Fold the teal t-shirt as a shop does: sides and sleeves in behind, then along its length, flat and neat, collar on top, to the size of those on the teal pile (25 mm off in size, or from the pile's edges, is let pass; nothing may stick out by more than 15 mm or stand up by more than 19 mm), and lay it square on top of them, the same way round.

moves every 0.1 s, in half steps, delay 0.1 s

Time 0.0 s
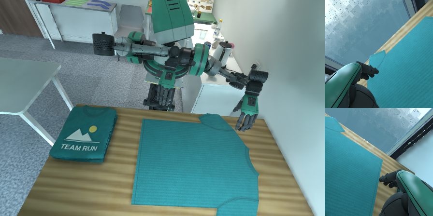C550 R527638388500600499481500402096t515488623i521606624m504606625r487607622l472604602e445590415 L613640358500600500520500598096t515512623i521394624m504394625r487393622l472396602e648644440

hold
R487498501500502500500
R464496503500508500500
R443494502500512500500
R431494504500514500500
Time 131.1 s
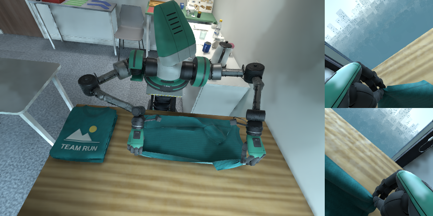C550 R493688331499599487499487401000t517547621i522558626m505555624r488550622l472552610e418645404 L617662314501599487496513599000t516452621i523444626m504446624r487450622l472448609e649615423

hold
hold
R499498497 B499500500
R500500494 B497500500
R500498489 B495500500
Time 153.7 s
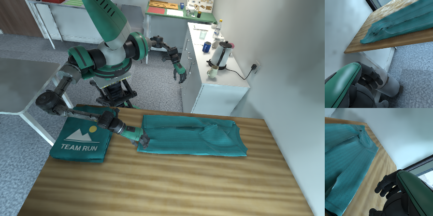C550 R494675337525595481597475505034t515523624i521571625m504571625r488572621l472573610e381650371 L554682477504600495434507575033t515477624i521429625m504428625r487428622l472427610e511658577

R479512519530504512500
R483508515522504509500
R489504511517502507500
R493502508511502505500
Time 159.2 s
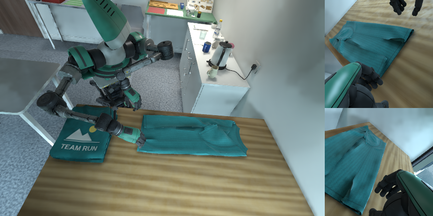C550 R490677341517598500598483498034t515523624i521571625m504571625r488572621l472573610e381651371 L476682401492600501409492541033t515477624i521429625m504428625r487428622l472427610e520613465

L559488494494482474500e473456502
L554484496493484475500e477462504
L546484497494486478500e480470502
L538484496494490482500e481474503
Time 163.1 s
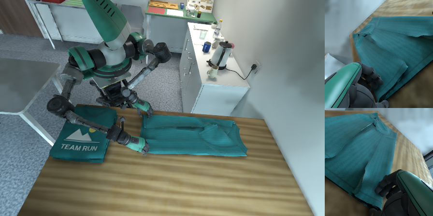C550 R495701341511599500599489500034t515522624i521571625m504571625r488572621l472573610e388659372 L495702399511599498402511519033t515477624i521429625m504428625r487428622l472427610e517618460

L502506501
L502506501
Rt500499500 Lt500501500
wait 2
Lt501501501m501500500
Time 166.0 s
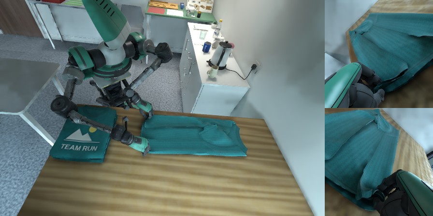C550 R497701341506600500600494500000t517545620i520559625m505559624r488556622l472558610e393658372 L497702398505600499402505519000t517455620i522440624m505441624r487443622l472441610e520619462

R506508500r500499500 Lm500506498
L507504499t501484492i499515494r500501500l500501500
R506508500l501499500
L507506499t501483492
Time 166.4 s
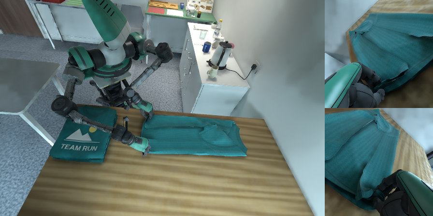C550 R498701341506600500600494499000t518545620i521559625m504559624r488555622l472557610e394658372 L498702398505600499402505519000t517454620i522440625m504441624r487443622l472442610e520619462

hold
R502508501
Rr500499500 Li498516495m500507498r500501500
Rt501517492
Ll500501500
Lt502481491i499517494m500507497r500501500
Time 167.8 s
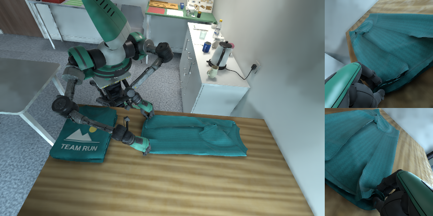C550 R498701341506600500600494500000t518546620i522560625m504558625r488554622l473556610e395658372 L499702398505600499402505519000t517455621i521440626m504442625r487446622l472444610e521619462

R500482500500498500500t501518491 L500480500501500498500l501501500
R497474501i498482493l500499500 L497474501
R497468501501500498500t501519491i498482493m500491496r500499500 L497470503499498497500
R497466501502500496500 L497468501499498497500
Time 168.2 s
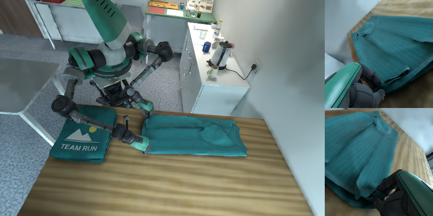C550 R498696341506600500600494500000t518545621i521560626m504557625r488553622l473555610e394656372 L498697398506600499402506519000t517455621i521440626m504442625r487447622l473445610e521616463

R498466499 L497464501500498496500
R496464498501500498500i500481492r500499500l500499500 L496462500e490478503
R496458500t502520490 L494458500501498498500e490474504
R494454500499500497500 L494454500
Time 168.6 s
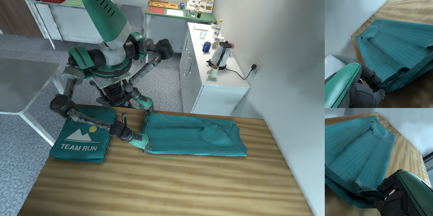C550 R498688341508600500600492500000t517546621i521560626m503557625r488552622l473554610e393654371 L498689398509600499402509518000t517455621i521440626m504442625r487447622l473445610e519612464

R493458501 L492456503501498498500
R494450500e494476498 L493452501499496497500
R491450501501500498500 L491452501
R489448500 L489448500
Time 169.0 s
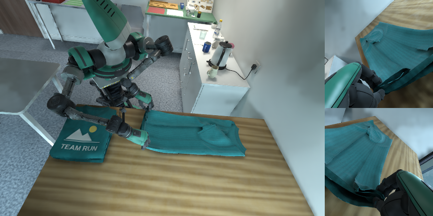C550 R496679341509600500600491500000t517546621i521560626m503557625r488552622l473554610e392650371 L496680398510600499402510516000t517454621i521440626m504442625r487447622l473445610e518608465

R489450500501500498500 L488450502501498498500
R489448500 L489448500
R489446500501500498500 L487448499501496498500
R489446500 L487448501499496497500
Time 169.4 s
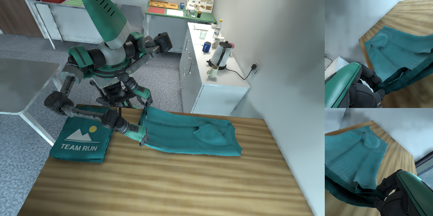C550 R494668341510599500599490500000t517546621i521560626m503557625r488552622l473554610e391647370 L494669398511599499402511514000t517454621i521440626m504442625r487447622l473445610e516604466

R487448501501500498500 L487448501
R487450501 L487450501e486476507
R487452501 L487450501501498498500
R489454500499500497500 L487454501e479474504
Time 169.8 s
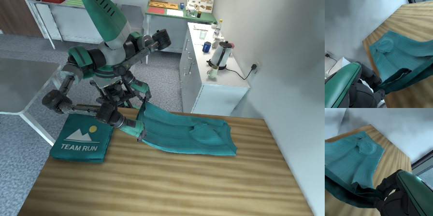C550 R491658341511599501599489500000t517546621i521560626m503557625r488552622l473554610e391644370 L492659399512599499402512513000t517454621i521440626m504442625r487447622l473445610e513599467

R489456500 L487456499499498497500e475468509
R489460500e496480498 L489460500e477468510
R489464500 L490466503500498500500t502480490e480476507
R494472500 L493474501500498500500m500509496e488486504
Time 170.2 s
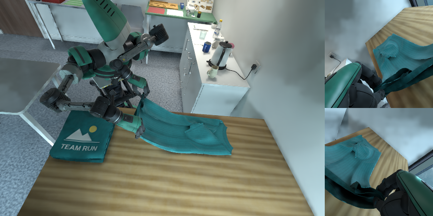C550 R489650341513599500599487500000t517546621i521560626m503557625r488552622l473554610e390640370 L489651399513599499402513512000t517454621i521440626m504442625r487447622l473445610e509594469

R497488501
L498496499
hold
hold
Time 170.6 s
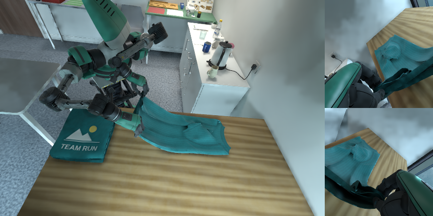C550 R489648341512599500599488500000t517546621i521560626m503557625r488552622l473554610e390640370 L489649398513599499401513511000t517454621i521440626m504442625r487447622l473445610e508593469

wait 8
B501501500
B504504500
B508509500
B514515500
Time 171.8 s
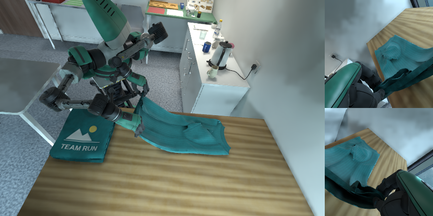C550 R490648341513599500599487500000t517546621i521560626m503557625r488552622l473554610e392640370 L490649398514599499402514511000t517454621i521440626m504442625r487447622l473445610e510593469

B519521500
B524527500
B528531500
L504500502 B532535500
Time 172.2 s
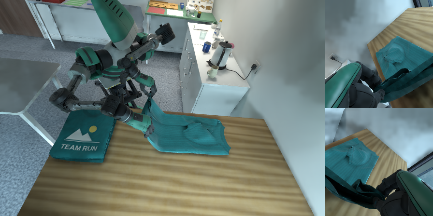C550 R505648341513599500599487500000t517546621i521560626m503557625r488552622l473554610e406640369 L504649398513599499402513511000t517454621i521440626m504442625r487447622l473445610e524593469

B535538500
B537541500
B538542500
B539543500
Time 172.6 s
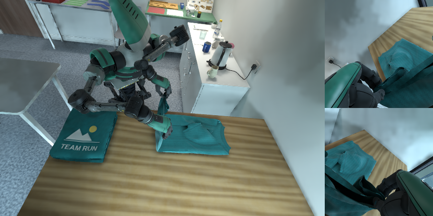C550 R527649340512599500599488500000t517546621i521560626m503557625r488552622l473554610e428640369 L527649398513599499402513511000t517454621i521440626m504442625r487447622l473445610e546593469

B539543500
B539542500
B537540500
B535538500
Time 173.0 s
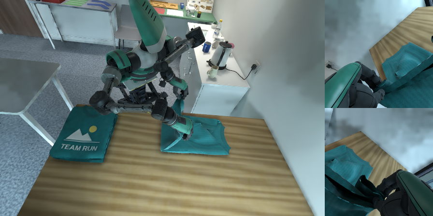C550 R550649340512599500599488500000t517546621i521560626m503557625r488552622l473554610e451640368 L550649397513599499401513511000t517454621i521440626m504442625r487447622l473445610e569593468

B532535500
B528532500
B524527500
B520522500
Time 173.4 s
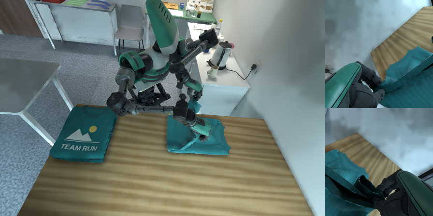C550 R568649340512599500599488500000t517546621i521560626m503557625r488552622l473554610e469640368 L568649397513599499401513511000t517454621i521440626m504442625r487447622l473445610e587593468

B515516500
B510511500
hold
hold
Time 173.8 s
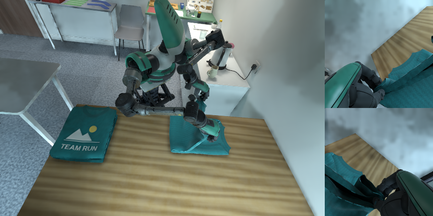C550 R575649340512599500599488500000t517546621i521560626m503557625r488552622l473554610e476640368 L575649397513599499401513511000t517454621i521440626m504442625r487447622l473445610e594593468

hold
hold
hold
hold
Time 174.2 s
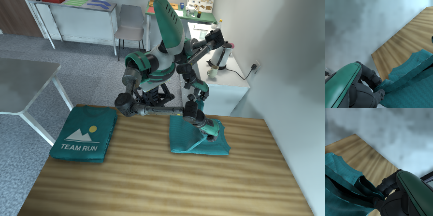C550 R574648340512599500599488500000t517546621i521560626m503557625r488552622l473554610e476640368 L574649397513599499402513511000t517454621i521440626m504442625r487447622l473445610e594593468

hold
hold
hold
hold
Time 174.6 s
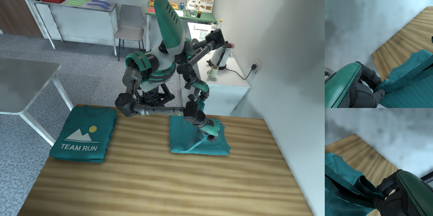C550 R575648340512599500599488500000t517546621i521560626m503557625r488552622l473554610e476640368 L575649397513599499401513511000t517454621i521440626m504442625r487447622l473445610e594593468

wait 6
R508512501 L506512500
R514524502 L514526502
R523538501499502502500 L523538503499498502500
R528544501 L527542502
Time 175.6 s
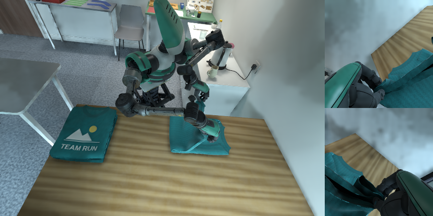C550 R576652340512599500599488500000t517546621i521560626m503557625r488552622l473554610e477641368 L576653397513599499401513511000t517454621i521440626m504442625r487447622l473445610e596595468

R529548503 L530548501501498503500
R529548503500502500500 L530550501501498503500
R530548501499502502500 L527548502499496502500e517516501
R530546501 L527546502e516514502
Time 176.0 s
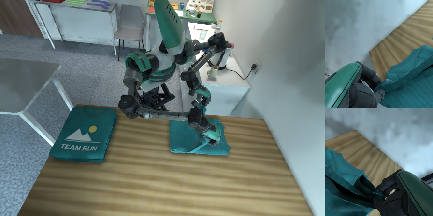C550 R583662340511599500599489499000t517546621i521560626m503557625r488552622l473554610e481645368 L582663397511599500401511509000t517454621i521440626m504442625r487447622l473445610e600599467

R523540501499502502500 L523538501499498502500e513512501
R518532503 L519532501
R510516502 L510518502
R504506502
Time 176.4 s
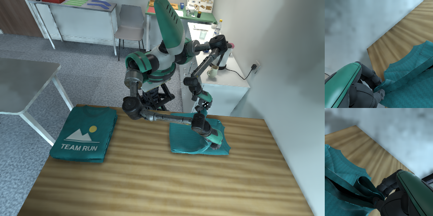C550 R587669340510599500599490498000t517546621i521560626m503557625r488552622l473554610e484647369 L587670397510599499401510508000t517454621i521440626m504442625r487447622l473445610e603601468

hold
hold
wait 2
B503503500
B510511500
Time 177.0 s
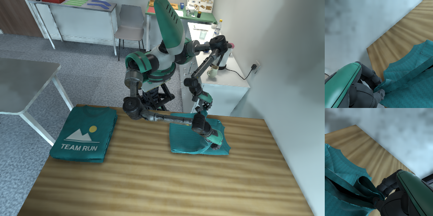C550 R587670340510599500599490498000t517546621i521560626m503557625r488552622l473554610e484647369 L587671398510599499401510508000t517454621i521440626m504442625r487447622l473445610e603601468

B519521500
B525528500
B528530501
B525528501
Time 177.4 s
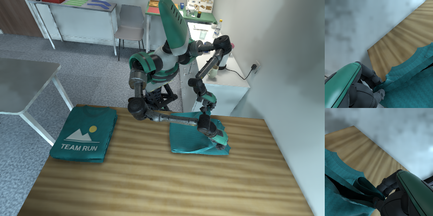C550 R599670340510599500599490498000t517546621i521560626m503557625r488552622l473554610e497647369 L598671397510599499401510508000t517454621i521440626m504442625r487447622l473445610e616601467

B519521500
B510511500
hold
hold
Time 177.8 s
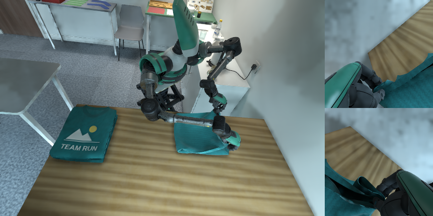C550 R610670340510600500599490498000t517546621i521560626m503557625r488552622l473554610e506647368 L610671397510600499401510507000t517454621i521440626m504442625r487447622l473445610e624601467

hold
L502500501
hold
hold
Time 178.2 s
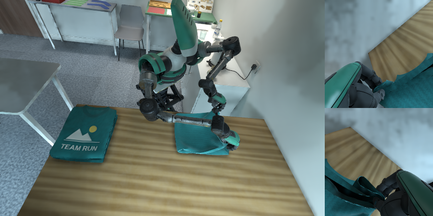C550 R609670340510599500599490498000t517546621i521560626m503557625r488552622l473554610e505647368 L608671397510599499401510507000t517454621i521440626m504442625r487447622l473445610e624601467

hold
hold
hold
hold
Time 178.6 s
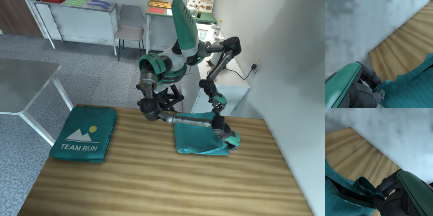C550 R609670340510599500599490498000t517546621i521560626m503557625r488552622l473554610e505647368 L609671397510599499401510507000t517454621i521440626m504442625r487447622l473445610e624601467

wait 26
R504508500 L506508500
R511518500499500502500 L511518500501500503500
R514526502500502504500 L515526500500498504500
R517528501500502504500 L519528501500498504500
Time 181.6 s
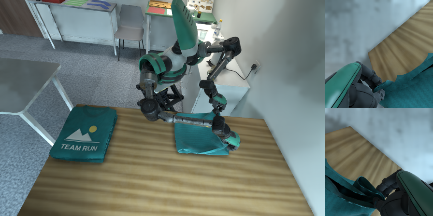C550 R611672340510600499600490498000t517546621i521560626m503557625r488552622l473554610e507648369 L610673397509600500401509507000t517454621i521440626m504442625r487447622l473445610e625603467

R519532501500502504500 L519532501500498504500
R519536501500500504500 L517536501500500504500
R517536501500500504500 L517538501500500504500
R515538500500502506500 L517538501500498504500
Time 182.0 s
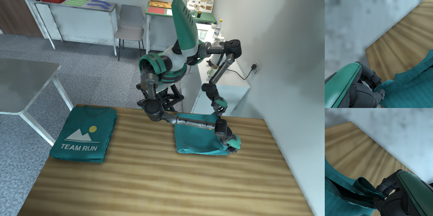C550 R614679340506600500600494497000t517546621i521560626m503557625r488552622l473554610e512650370 L614680397506600500400506506000t517454621i521440626m504442625r487447622l473445610e629607467

R513538501500502506500 L514538502500498506500e511516500
R513540501500502506500 L513538501500498506500e507514499
R511538500500502504500 L511538500500498506500
R510536502500502506500 L509538499500498506500
